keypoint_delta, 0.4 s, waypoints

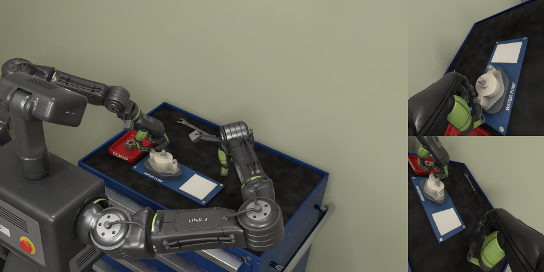R 115 1008 1218, 0 100 -1, 5 1 100, 10, tips 17 29 107, 18 64 108, 6 44 74, -10 40 66, -21 39 60. L -103 1091 1393, -1 100 -1, -97 -1 -26, 7, tips 18 -31 106, 18 -62 107, 7 -44 64, -10 -42 58, -22 -41 52. Base. Camera 2111, 3 59 81, 100 -6 0

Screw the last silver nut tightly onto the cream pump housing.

R500500500501501505500501496t500500500i500500500m500500500r500500500l501500499 L499501500509499480492499518t500501500i500499500m500501508r500501504l500501504 B500500500
